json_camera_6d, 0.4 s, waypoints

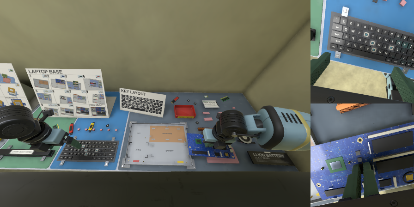R 261 201 515, 0 64 77, 100 6 -5, 7. L -391 183 451, -1 64 77, 100 0 1, 110. Base. Head 0 50. Camera 586, 0 -64 -77
{"right": {"position": [0.261, 0.201, 0.515], "rotation": [0.079, -0.765, 0.639, 0.997, 0.059, -0.052], "gripper": 0.007}, "left": {"position": [-0.391, 0.183, 0.451], "rotation": [-0.004, -0.768, 0.640, 1.000, 0.002, 0.009], "gripper": 0.110}, "base": [0.000, 0.000, 0.000], "head": [-0.001, 0.879]}

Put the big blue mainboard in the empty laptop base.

{"right": {"position": [0.107, 0.153, 0.554], "rotation": [0.035, -0.769, 0.638, 0.999, 0.029, -0.020], "gripper": 0.000}, "left": {"position": [-0.391, 0.183, 0.451], "rotation": [-0.004, -0.769, 0.640, 1.000, 0.002, 0.008], "gripper": 0.110}, "base": [0.000, 0.000, 0.000], "head": [0.000, 0.878]}
